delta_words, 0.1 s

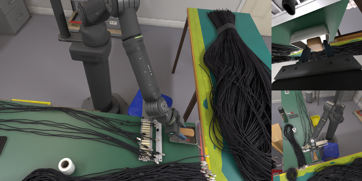R 245 765 376, 64 76 -8, 12 0 99, 46. Camera 793, 3 78 62, 100 -4 0

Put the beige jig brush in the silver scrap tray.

R left 2 up 12 tipaway 0 open 5
